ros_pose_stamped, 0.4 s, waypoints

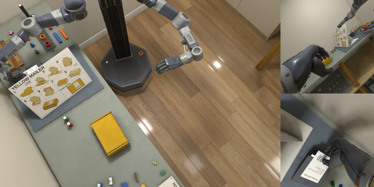R 280 -707 972, -20 59 -78, 25 -74 -63, 22, tips 15 28 124, 21 65 125, 4 66 125, -13 66 121, -27 68 109. L 531 186 1071, 2 -64 -77, -2 77 -64, 40, tips 15 -19 124, 21 -74 125, 4 -74 125, -13 -74 121, -27 -77 110. Base. Camera 1130 -38 2372, -34 4 -94, 26 96 -5
right_pose: {position: {x: 0.2801, y: -0.7071, z: 0.9719}, orientation: {x: -0.930, y: -0.155, z: 0.054, w: 0.327}}
right_gripper: {position: 0.0221}
right_thumb: {thumb_x: 0.0149, thumb_y: 0.0283, thumb_z: 0.1243}
right_index: {index_x: 0.0209, index_y: 0.0651, index_z: 0.1253}
right_middle: {middle_x: 0.0040, middle_y: 0.0658, middle_z: 0.1252}
right_ring: {ring_x: -0.0127, ring_y: 0.0660, ring_z: 0.1214}
right_little: {little_x: -0.0272, little_y: 0.0683, little_z: 0.1094}
left_pose: {position: {x: 0.5306, y: 0.1855, z: 1.0706}, orientation: {x: -0.012, y: 0.940, z: -0.341, w: 0.005}}
left_gripper: {position: 0.0399}
left_thumb: {thumb_x: 0.0149, thumb_y: -0.0194, thumb_z: 0.1244}
left_index: {index_x: 0.0207, index_y: -0.0743, index_z: 0.1250}
left_middle: {middle_x: 0.0040, middle_y: -0.0745, middle_z: 0.1249}
left_ring: {ring_x: -0.0129, ring_y: -0.0745, ring_z: 0.1213}
left_little: {little_x: -0.0273, little_y: -0.0770, little_z: 0.1096}
base: {forward: 0.0000, left: 0.0000, turn_left: 0.000}

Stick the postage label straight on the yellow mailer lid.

right_pose: {position: {x: 0.2757, y: -0.6974, z: 0.9696}, orientation: {x: -0.927, y: -0.155, z: 0.056, w: 0.337}}
right_gripper: {position: 0.0152}
right_thumb: {thumb_x: 0.0155, thumb_y: 0.0350, thumb_z: 0.1234}
right_index: {index_x: 0.0209, index_y: 0.0632, index_z: 0.1253}
right_middle: {middle_x: 0.0040, middle_y: 0.0633, middle_z: 0.1252}
right_ring: {ring_x: -0.0127, ring_y: 0.0605, ring_z: 0.1214}
right_little: {little_x: -0.0272, little_y: 0.0624, little_z: 0.1094}
left_pose: {position: {x: 0.5298, y: 0.1857, z: 1.0709}, orientation: {x: -0.014, y: 0.939, z: -0.343, w: 0.007}}
left_thumb: {thumb_x: 0.0151, thumb_y: -0.0197, thumb_z: 0.1243}
left_index: {index_x: 0.0209, index_y: -0.0732, index_z: 0.1257}
left_middle: {middle_x: 0.0040, middle_y: -0.0740, middle_z: 0.1248}
left_ring: {ring_x: -0.0128, ring_y: -0.0739, ring_z: 0.1212}
left_little: {little_x: -0.0273, little_y: -0.0756, little_z: 0.1096}
base: {forward: -0.0001, left: -0.0002, turn_left: 0.000}
